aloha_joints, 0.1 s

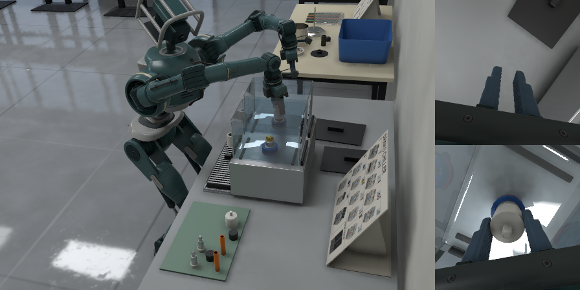R joints 119 9 -109 77 -61 74 7, 503 25 237, 11 14 -98, 82 -58 1, 41. L joints 123 66 -106 109 -80 95 -109, 432 328 243, 13 4 -99, 49 -87 3, 18. Torso joints 265. Base. Camera 1195 -1469 1158, -46 70 -55, 85 51 -7
[2.150, 1.154, -1.851, 1.899, -1.390, 1.661, -1.900, 0.16, 2.071, 0.159, -1.900, 1.350, -1.065, 1.297, 0.130, 0.37, 0.265, 0.000, 0.000, 0.000]

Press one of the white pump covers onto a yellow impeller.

[2.150, 1.154, -1.851, 1.899, -1.390, 1.661, -1.900, 0.16, 2.065, 0.160, -1.905, 1.357, -1.071, 1.287, 0.134, 0.28, 0.265, 0.000, 0.000, 0.000]
